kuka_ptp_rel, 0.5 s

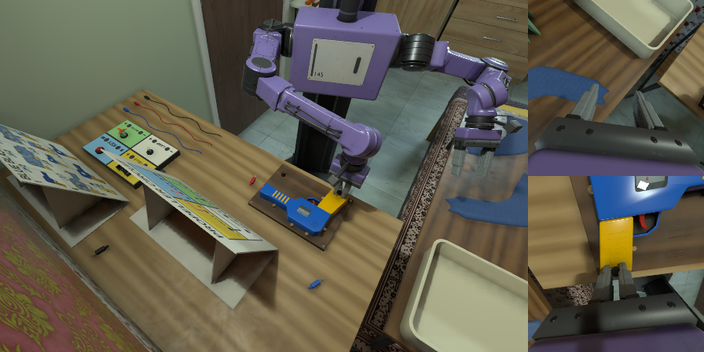R joints 94 3 80 69 67 100 57, 526 59 57, 0 0 -100, -38 -93 0, 15. L joints 132 111 56 138 35 89 14, 441 402 135, 61 9 -79, 15 -99 0, 61. Torso joints 651. Base. Camera 1034 -81 707, -62 -12 -78, -20 98 1

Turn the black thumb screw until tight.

R: PTP_REL {A1 -3.03, A2 0.61, A3 4.30, A4 0.35, A5 -5.96, A6 3.68, A7 55.33}
R: GRIP(0.2)
L: PTP_REL {A1 -0.02, A2 0.08, A3 0.07, A4 0.09, A5 -0.03, A6 0.07, A7 -0.04}
